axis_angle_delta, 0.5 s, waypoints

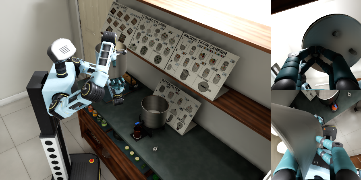R 365 -9 612, 1 31 -95, 0 -95 -31, 0, tips 19 -7 129, 19 6 131, -19 7 130, -19 -6 130. L 402 53 485, 0 0 100, -76 65 0, 0, tips 19 7 130, 19 -7 130, -19 -8 130, -19 6 130. Base. Camera 398 -1142 1317, 9 78 -62, 100 -7 5

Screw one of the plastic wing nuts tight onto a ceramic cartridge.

right position: -0.1 0.0 0.4; rotation: 0.99 0.08 0.07 2.4; thumb: 0.0 2.6 -1.8; index: 0.0 -4.0 -3.5; middle: 0.0 -4.0 -3.4; ring: 0.0 3.9 -3.4
left position: -0.1 0.0 0.1; rotation: 0.00 0.00 -1.00 19.7; thumb: 0.0 -1.3 -0.7; index: -0.1 2.1 -1.2; middle: -0.1 2.1 -1.1; ring: -0.1 -2.2 -1.3
base: 0.0 0.0 0.0
